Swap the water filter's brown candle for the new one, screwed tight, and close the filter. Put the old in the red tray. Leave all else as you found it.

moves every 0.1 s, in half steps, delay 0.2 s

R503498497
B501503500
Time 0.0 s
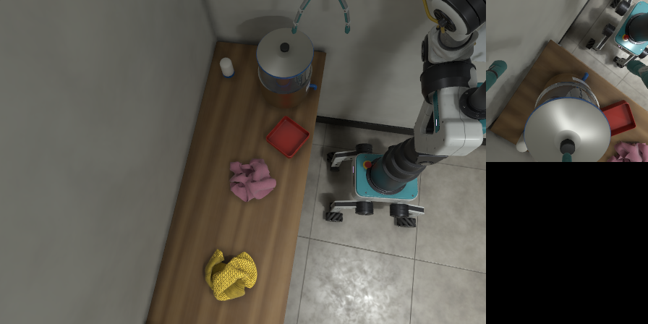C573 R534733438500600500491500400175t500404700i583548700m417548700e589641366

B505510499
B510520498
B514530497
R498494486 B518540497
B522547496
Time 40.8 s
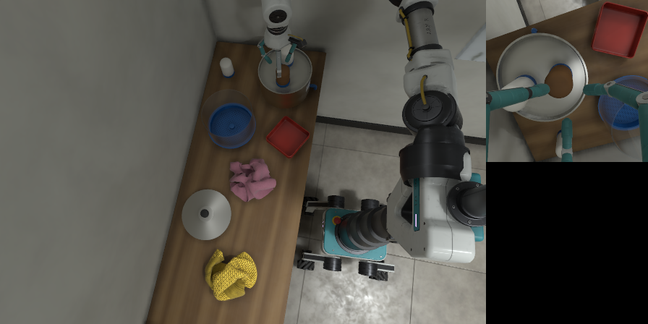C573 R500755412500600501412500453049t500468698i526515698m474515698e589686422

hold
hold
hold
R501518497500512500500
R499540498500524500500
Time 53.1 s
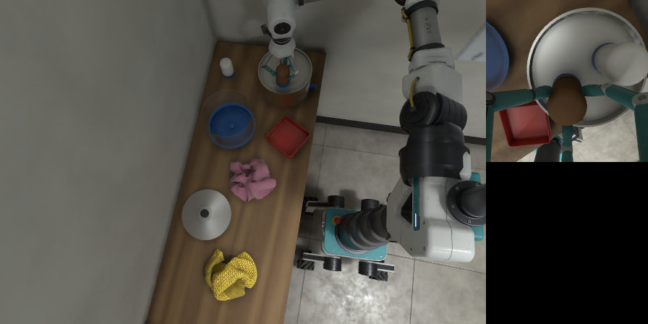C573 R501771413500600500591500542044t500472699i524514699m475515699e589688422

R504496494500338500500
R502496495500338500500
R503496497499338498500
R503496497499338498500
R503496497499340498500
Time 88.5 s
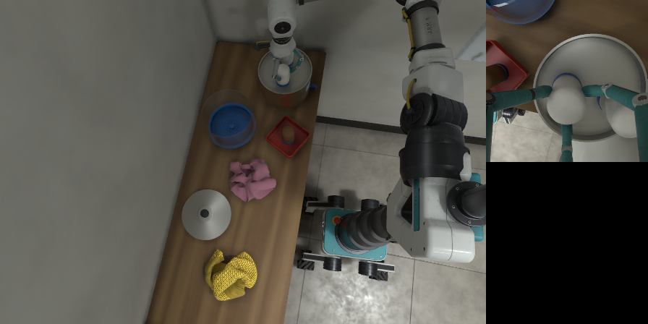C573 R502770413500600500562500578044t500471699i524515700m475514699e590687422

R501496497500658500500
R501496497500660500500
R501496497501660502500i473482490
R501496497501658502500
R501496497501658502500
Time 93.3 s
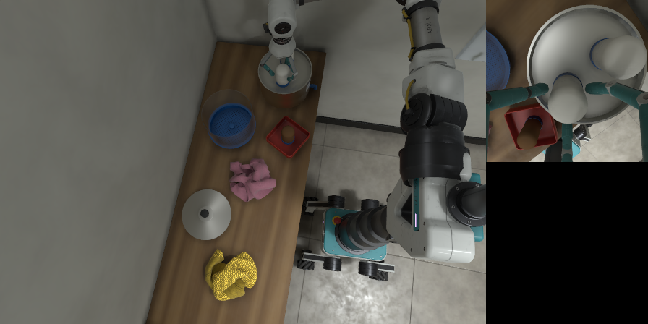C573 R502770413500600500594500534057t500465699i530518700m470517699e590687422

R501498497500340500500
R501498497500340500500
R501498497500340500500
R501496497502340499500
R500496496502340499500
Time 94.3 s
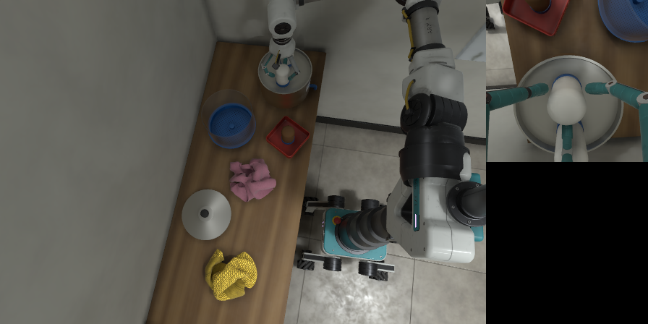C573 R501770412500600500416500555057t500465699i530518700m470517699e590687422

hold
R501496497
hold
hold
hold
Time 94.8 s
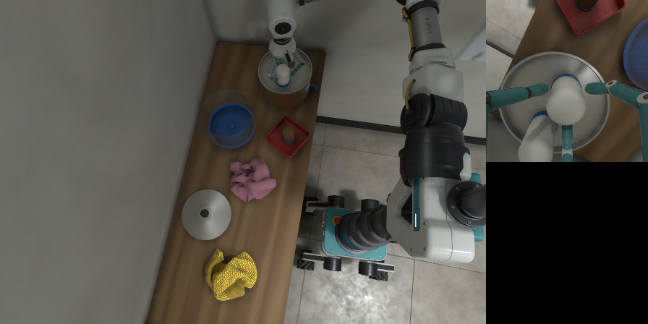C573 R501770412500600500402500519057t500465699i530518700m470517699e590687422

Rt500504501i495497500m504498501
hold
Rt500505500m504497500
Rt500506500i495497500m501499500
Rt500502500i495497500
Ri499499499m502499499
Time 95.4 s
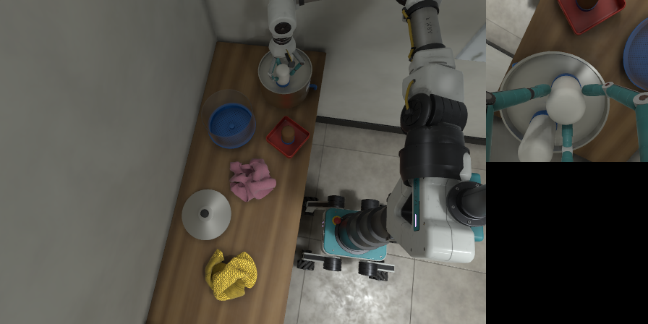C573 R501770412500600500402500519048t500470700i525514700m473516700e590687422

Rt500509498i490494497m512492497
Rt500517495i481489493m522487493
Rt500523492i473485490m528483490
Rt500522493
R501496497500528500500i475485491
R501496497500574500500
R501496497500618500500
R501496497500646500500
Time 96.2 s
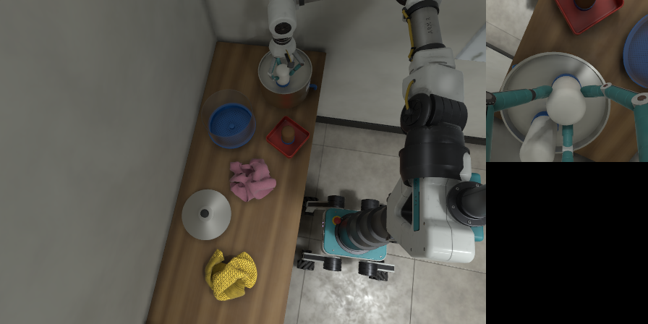C573 R501770412500600500406500533044t500472699i523514699m475516699e590687422

R503496497500656500500
R503496497500660500500
R503496497500662500500i474485490m526481490
R503496497500662500500
R502496495498662501500
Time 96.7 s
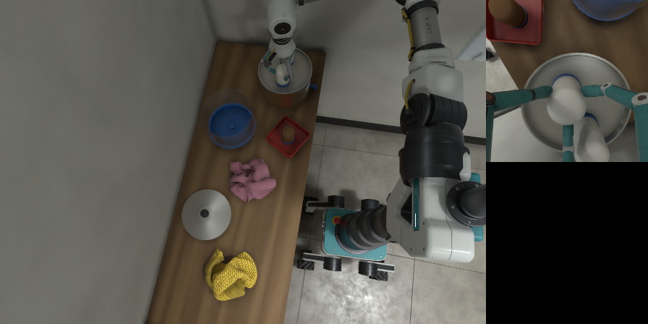C573 R501770413500600501481499598044t500472699i524514699m475516699e590687422

R504496494499662503500
R504496494501662502500
R504496494500660500500i473486491
R501496493498660501500m524480491
R501496493498662501500
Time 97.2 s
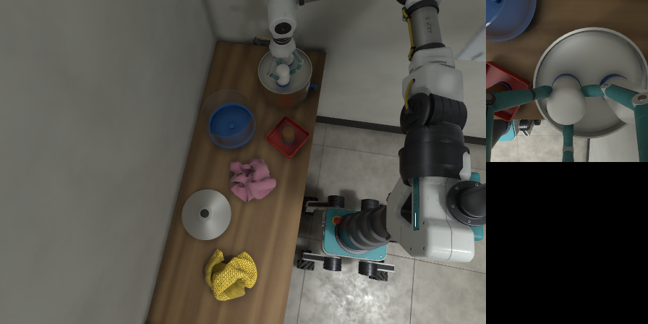C573 R501771413500600501580500559044t500472699i524514699m475516699e590687422

R501496493498662501500
R501496493498662501500
R501496493501662502500
R500496491501662502500
R498496492501662502500
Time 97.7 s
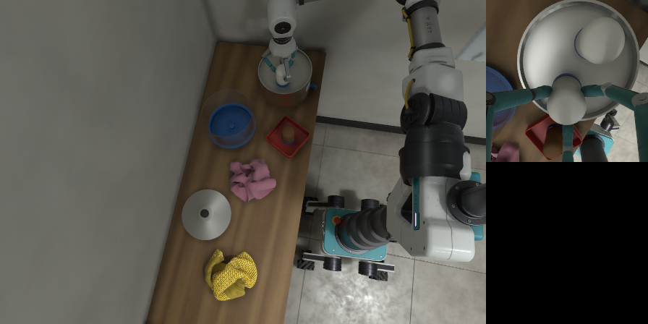C573 R502771413500600500588500453044t500472699i524514699m475516699e590687422

R499496494499660503500
R499496494499660503500
R499496494499662503500i472487490m524480491
R497496495500662500500
R497496495500662500500
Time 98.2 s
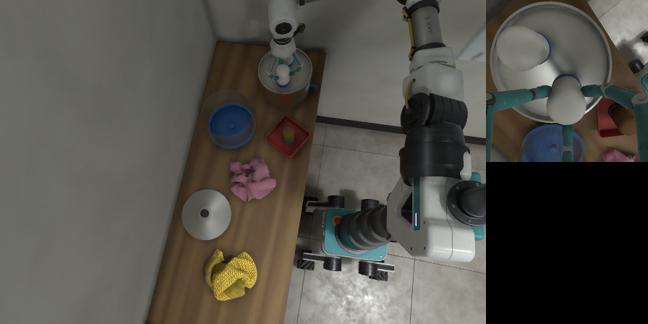C573 R502771413500600500497500400044t500471699i523513699m475515699e590687422

R498496496500662500500
R498496496501662502500
R498496496501634502500
R499496498501588502500
Ri474487491
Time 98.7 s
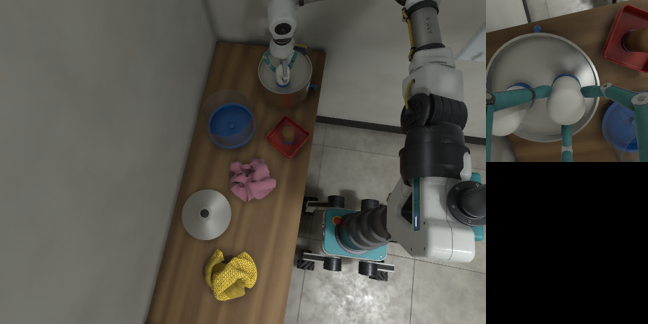C573 R502771412500600500410500457044t500471699i522514699m474514699e590687422

hold
hold
hold
hold
R501496497500498500500t500516496i481490494m520486494
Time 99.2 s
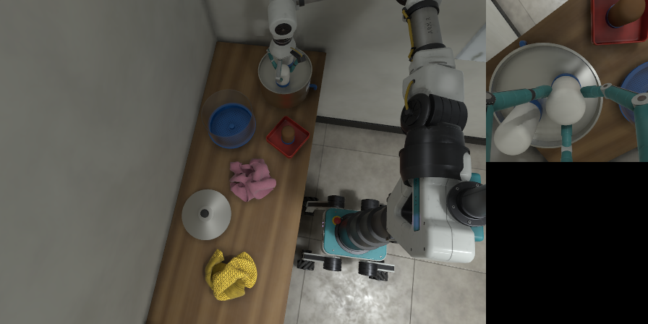C573 R502771412500600501403500475044t500471699i523514699m474514699e590687422

R501496497500496500500t500505499i493496499m507495499
R501496497500494500500t500499500i501500500m499500500
R501496497500484500500t500499500i501501500m499501500
R502496499500444500500t500499500i502501500m499501500
R502496499500400500500t500498500i502501500m499501500
R501496497502366499500t500497500i503501500m498502500
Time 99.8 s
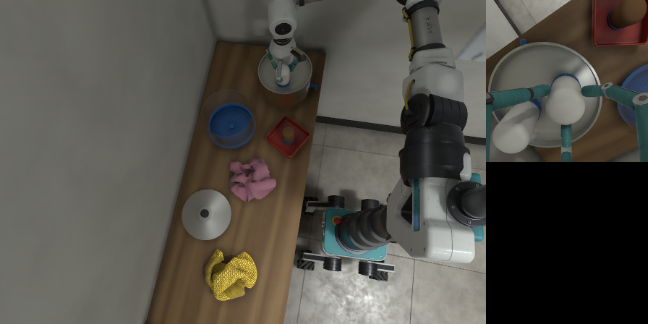C573 R501771412499600500406500465049t500468699i524515699m472515700e590687422

R501498497502352499500
R501498497502346499500t500499500i503502500
R501498497502344499500i503501500
R501498497500344500500
R501496497500344500500
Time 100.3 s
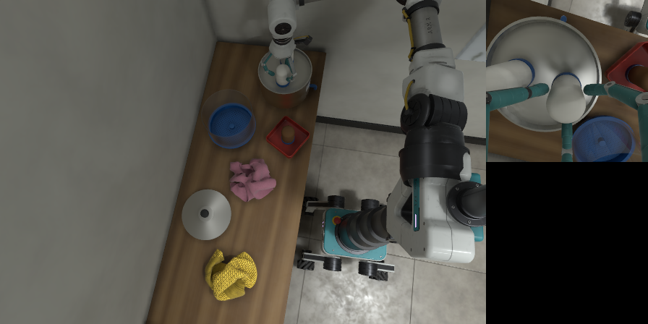C573 R501771413500600501478500403056t500465699i529517699m470517700e590687422

R501496497500344500500
R501496497502342499500
R501498497502342499500
R501498497502342499500
R501496497500344500500
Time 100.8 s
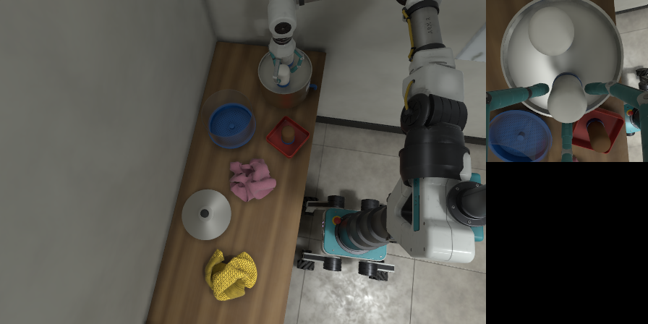C573 R501771413500600500576500435056t500466699i530517699m470517700e590687422

R501496497500344500500
R501496497500344500500
R501498497500342500500
R501498497500342500500
R503498497500342500500
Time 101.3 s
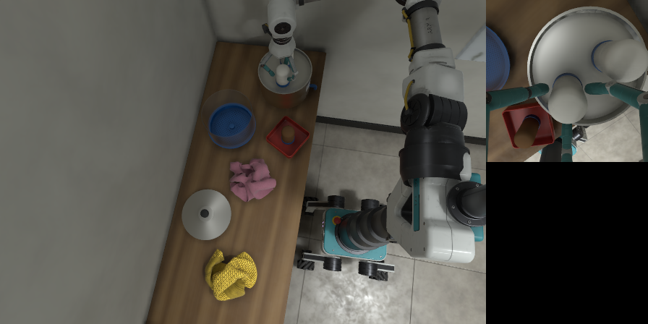C573 R501770413500600500593500537056t500466699i530517699m470517700e590687422

R503496497500344500500
R501496497502344499500
R501496497502344499500
R501498497500342500500
R501498497500342500500
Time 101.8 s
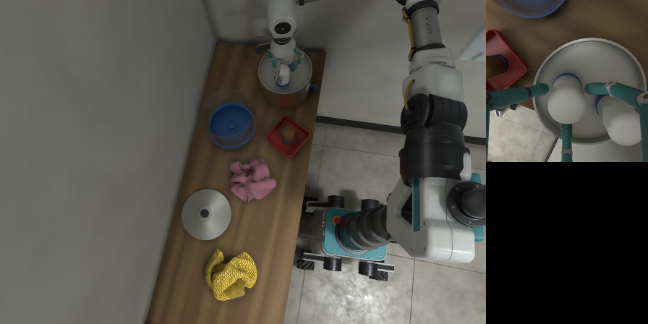C573 R501770413500600501510499600056t500466699i530517699m470517700e590687422

R501498497500344500500
R501498497500344500500
R501496497500352500500
R501496497500392500500
R502496499502438499500
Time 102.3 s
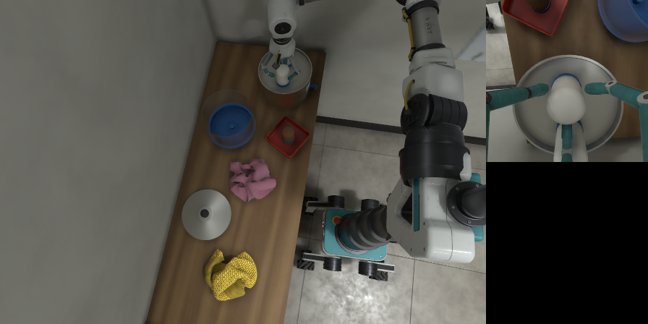C573 R501771413500600500417500556056t500466699i530517699m470517700e590687422

hold
R501498497
hold
hold
Rt500504501i496498501m505497500
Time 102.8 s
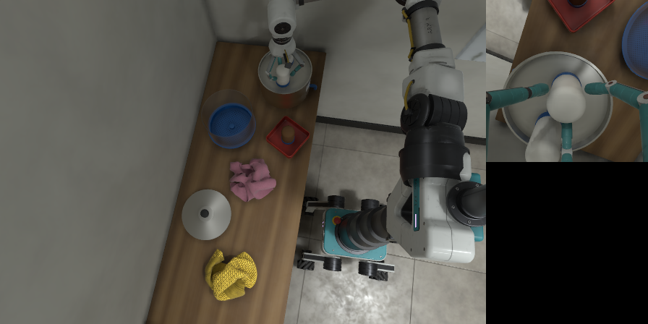C573 R501771413500600501405500531056t500466699i530517699m470517700e590687422

hold
Rt500505500i496498500
Rt500501500i495497500m505497500
Ri495497500m501500500
Rt500509498i490494497m510494497
Rt500517495i481489493m519489493
Rt500524493i473484490m528484490
R501496497500526500500
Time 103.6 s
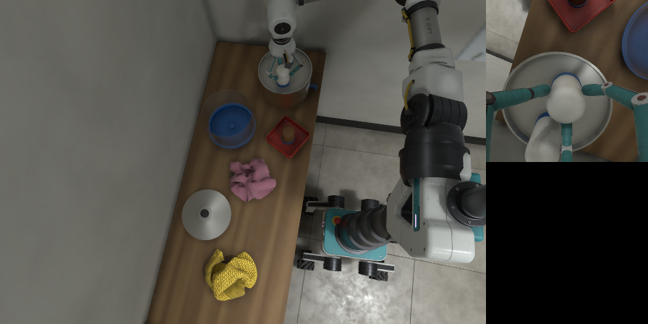C573 R501771413500600501405500531046t500470699i525514700m475514699e590688422

R501496497500572500500t500521494
R501496497498616501500i473485490
R501496497499642503500
R501496497501652502500
R500496496500656500500
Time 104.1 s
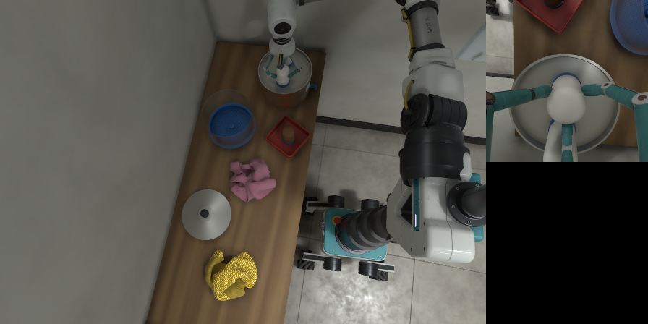C573 R501771413500600500432500574045t500471699i525514699m475514699e590687422

R500496496500658500500
R501496497498658501500
R501496497501658502500
R501496497501658502500
R500496496501658502500
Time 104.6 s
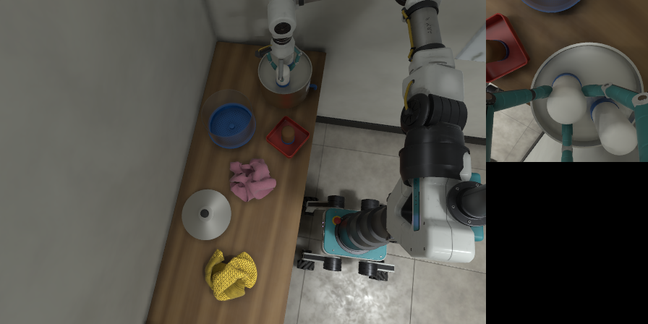C573 R502771413500600500534500594045t500471699i525514699m475515699e590687422

R501496497499658503500
R501496497498658501500
R501496497500658500500
R500496496500658500500
R500496496501658502500i472486490m526483490
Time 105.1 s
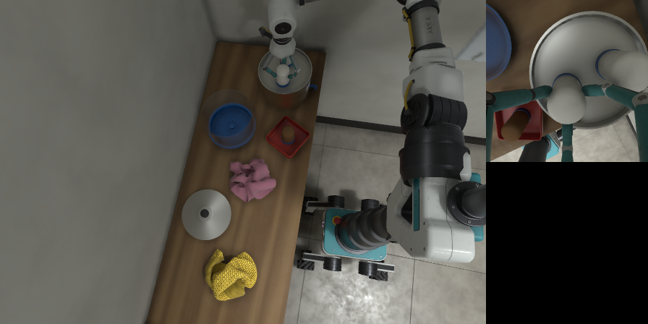C573 R502771413500600500599500513045t500472699i525514700m476515699e590687422

R501496497501658502500
R501496497501658502500
R501496497500658500500
R500496496500658500500
R498496496500658500500
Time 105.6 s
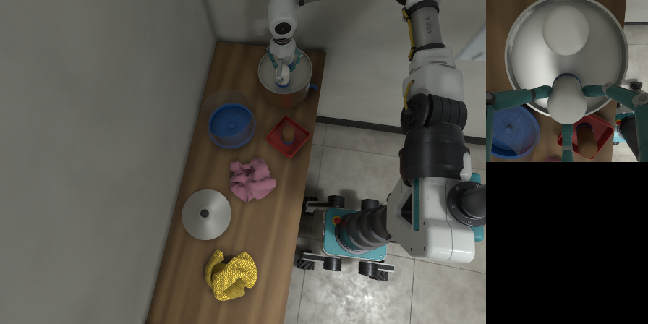C573 R502771413500600500557500418045t500472699i525515700m475515699e590687422

R501496497501658502500
R501496497501658502500
R501496497501658502500
R501496497500658500500
R501496497500658500500
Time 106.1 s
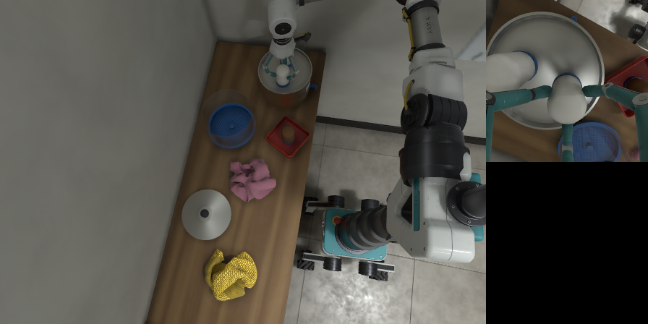C573 R501771413500600500453500412044t500471699i525515699m476515699e590687422

R501496497500634500500
R502496495500588500500t500520495i470488490m522480491
Ri465493489m516475492
Ri464498490m514470492
Ri464502490m513467491
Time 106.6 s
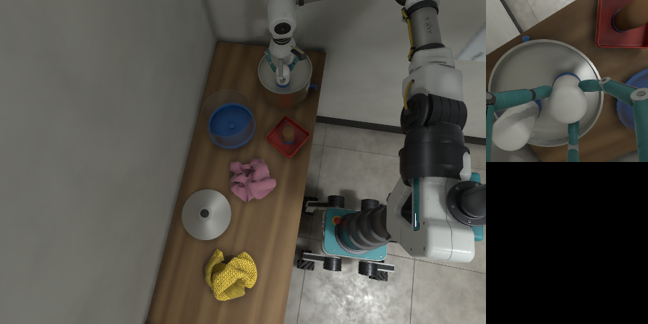C573 R502771413500600500404500471044t500472699i528506699m482522698e590688422

Ri464503491m513466491
Ri464505490m513464490
Rt500515496i475498493m514477493
Rt500505499i491501499m504492499
R501494497500508500500t500499500i501499500m500501500
Rt500499500i501501500m499501500
R501492497t500499500i501501500m498500500
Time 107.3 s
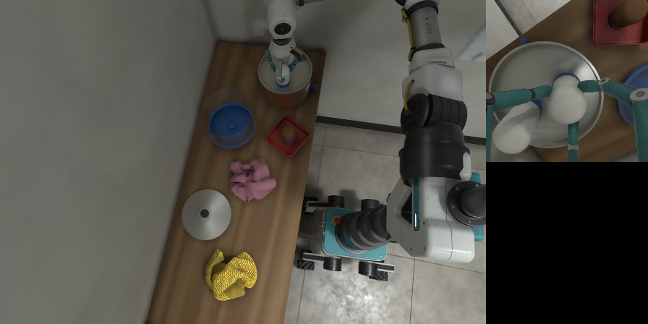C573 R501771413500600500404500472046t500470699i528507699m482522699e590688422

R501478497t500498500i501502500m497500500
R498458496501500502500t500495500i505505500m493501500
R486432489501492502500t500488500i508510500m487501500
R469420477500482500500t500485500i511513500m482502500
R440436459500468500500t500483500i513513500m481504500
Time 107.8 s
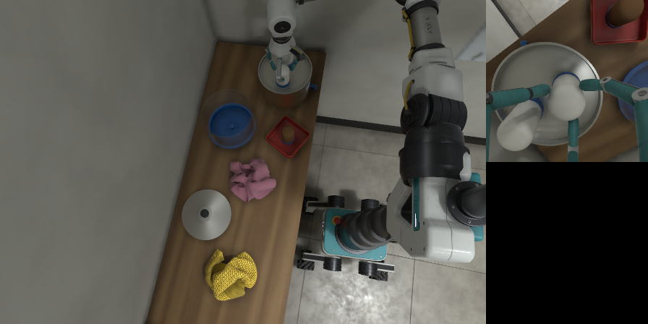C573 R501767413500600500403500475056t500465699i532510699m476524699e590687422

R412464442499456498500t500483500i514512500m482506500
R392488428502448499500t500483500i515511500m483507500
R383500422502444499500t500483500i515510500m484508500e357578462
R382508420502444499500t500483500i515509500m484508500e369534463
R385516421503442501500t500483500i515509500m485509500e377514462
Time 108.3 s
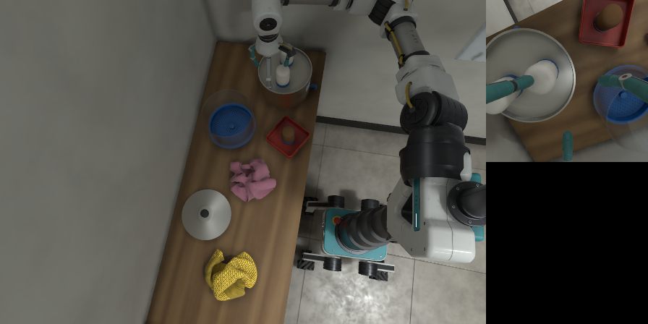C573 R486759404500600499413499451110t500437699i553530700m447531699e568710418

R385526423503442501500t500490500e387506460
R387534426501442502500m495503500e393508454
R392538428501446502500
R399538434501448502500
R419532443501458502500
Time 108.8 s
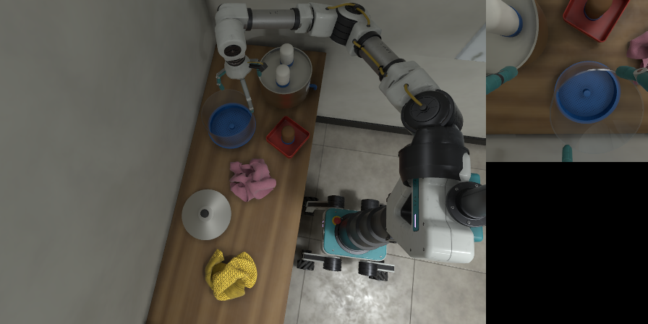C573 R462764389501600500439500421149t500419699i570540700m430541699e544713409

R439522458501468502500
R466512474501480502500
R484504485
hold
hold
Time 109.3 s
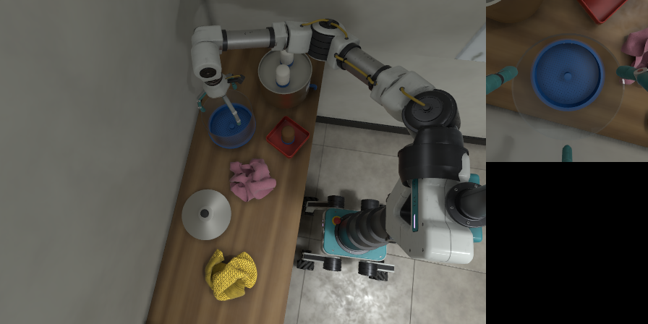C573 R448769380501600500461500408149t500419699i570540700m430541699e533714402

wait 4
R504498498
hold
hold
R502516499
R502536499
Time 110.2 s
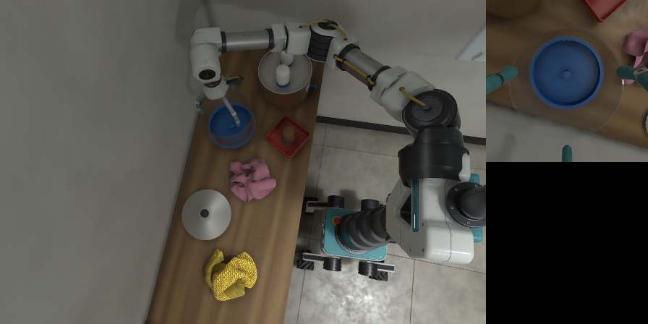C573 R448770380500600500462500408149t500419699i570540700m430541699e533715402

R502558499
R500568500
R502564499
R501552497
R503532497
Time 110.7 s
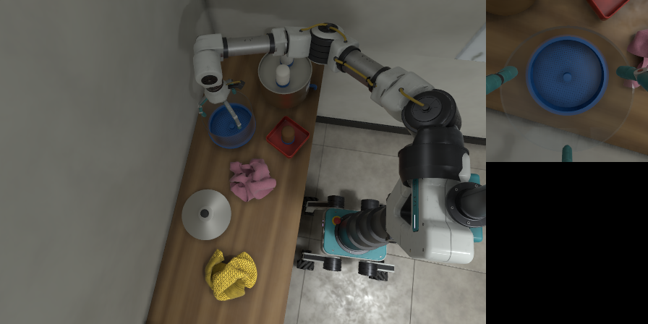C573 R448781380500600500462500408149t500419699i570540700m430541699e534719401

hold
hold
R501498497
hold
hold
hold
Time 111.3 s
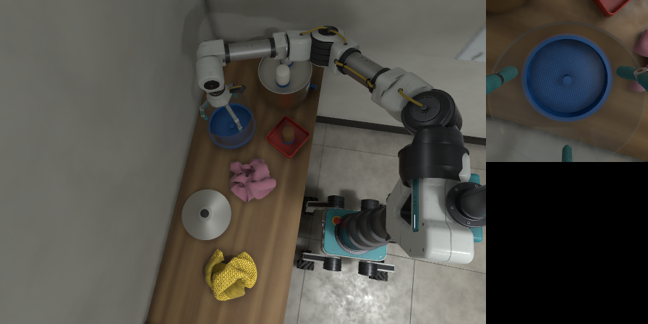C573 R448785380500600500462500408149t500419699i570540700m430541699e535720401

Rt500497500i502502500m498501500
Rt500492500i507504500m493504500
Rt500487500i511507500m488506500
Rt500488500i510506500m489506500
Ri510506499m489506499
Rt500489498i511507497m488508497
Rt500488497i513508496m486509496
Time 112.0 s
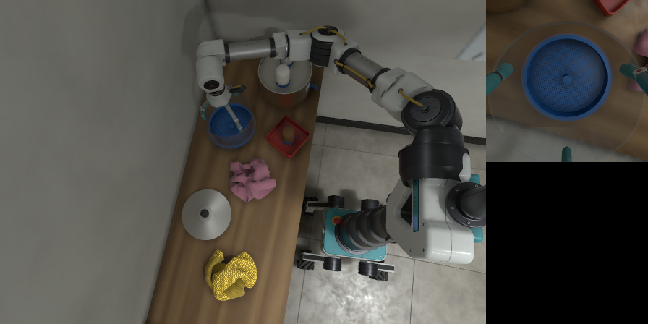C573 R448785380500600500462500408161t500412702i575543702m425542703e534720401

Rt500486496i514509494m485510494
R502498499t500485495i516510494m483511493
R504482500t500484494i517511492m482512491
R505458502500502500500t500482493i519512491m480513490
R516422510500506500500t500481492i520513490m479515489
R530392517500510500500t500480492i522514490m477516489
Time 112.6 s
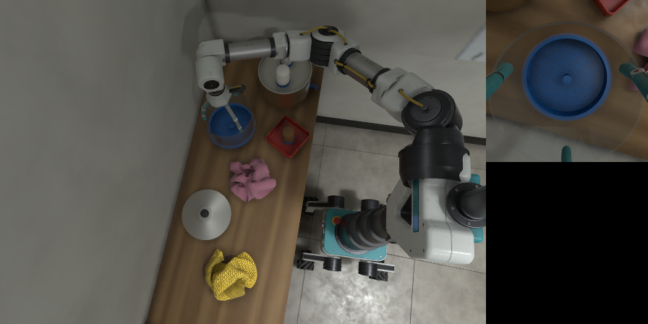C573 R448784380500600500462500408162t500411703i575543703m425542703e535719401

R546378529500516500500t500479491i524515489m476518488
R558372540500518500500t500477491i526516488m474519487e541438545
R562372544500520500500t500476490i527518487m473520486e549422550
R566372547500522500500t500475490i529519486m471521485e553416548
R568374548500522500500t500474489i530520484m470522483e558418544
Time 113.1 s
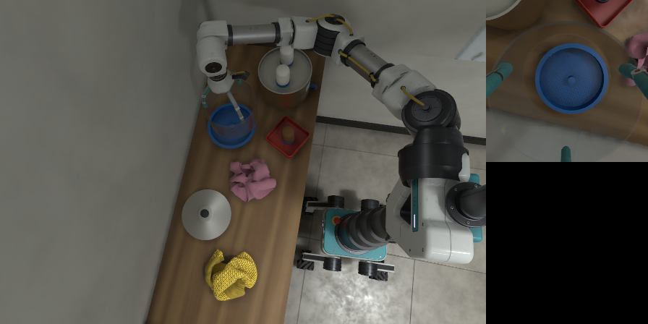C573 R455763386500600500454500411162t500411702i575543703m425542703e540709408

R572378551500524500500i532520483m468523482e560416541
R581390557499524498500i533521482m467524481e570428538
R593408568499524498500t500473489i535522481m465525481e587446537
R603434576499524498500i536523481m464526480e602462535
R613458583500524500500t500471488i538523479m462527478
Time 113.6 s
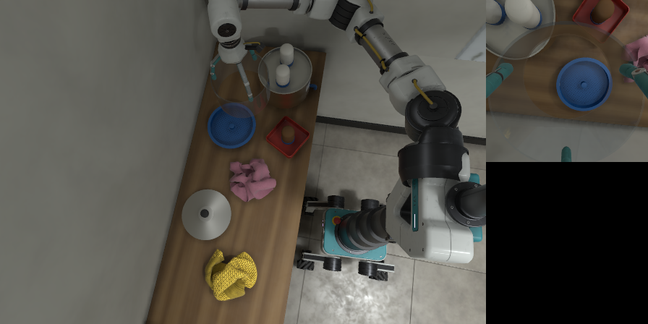C573 R469740397500600500440500420162t500412702i575543702m425543702e554693417

R616478585500524500500i540523478m462527478
R616492585500522500500i541524477m461527477
R613514583500522500500m460527477
R602540574500520500500i542524476m459527476
R579572556i543524475m458527475
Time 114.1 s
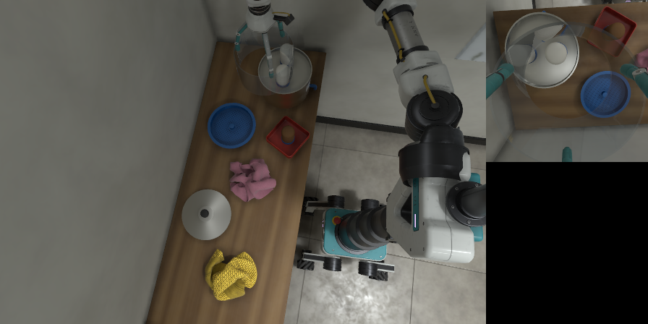C573 R491734414499600500427499431162t500413702i575544702m425544702e579687422

R552594536501510497500
R527592516
R511576506
R506544499
R505520497
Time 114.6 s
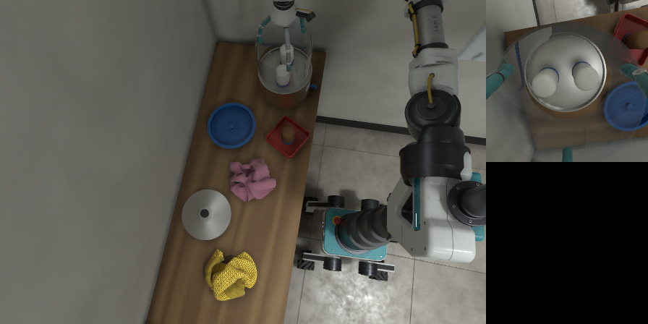C573 R504750423500600500422500438162t500413702i575545702m425544702e593684422

Ri543523475
hold
hold
Rm458526475
R503496497503500503500
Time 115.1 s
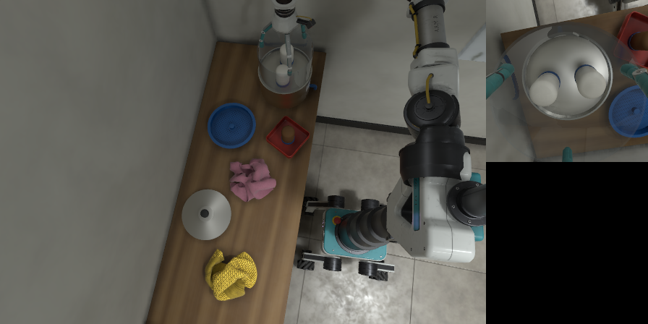C573 R504754424500600500422500438162t500413702i575545702m425544702e593684422

R501496493509500509500
R502500490511500510500
R506504489i544523475
R508508488
R509508487501500502500
R508508490498500501500
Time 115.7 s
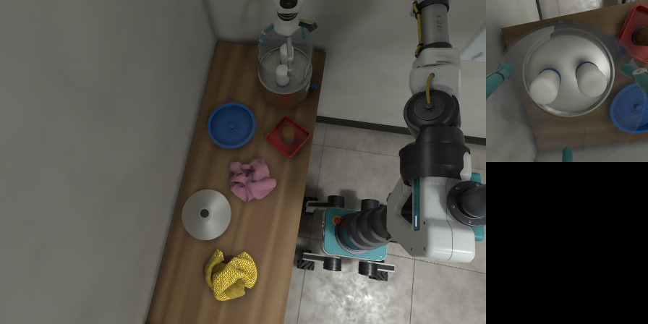C573 R504755423496600505422500438162t500413702i576544702m425544702e596683421

R504506494497500497500
R496510502493500494500i544523475m457526475
R490516507490500493500
R490518507490500493500
Rm457526475
